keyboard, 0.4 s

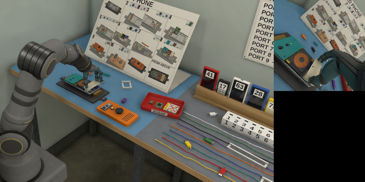R -144 745 1137, 2 100 0, 58 -1 81, 57, tips 12 6 104, 18 74 105, 3 77 105. Base. Camera 804, 4 56 83, 100 -7 0

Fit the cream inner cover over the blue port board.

> f4 s1 x15
